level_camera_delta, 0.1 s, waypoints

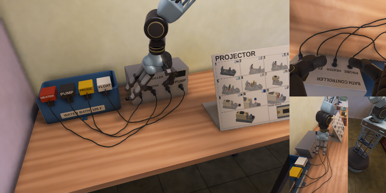R 22 474 753, -1 99 13, -94 3 -33, 48, tips 0 -37 158, 30 123 158, 0 35 160, -30 125 156. Camera 617, -4 56 82, 100 7 0

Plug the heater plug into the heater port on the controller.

R506482476499500501499t500500500i500502499m500500500r500500500
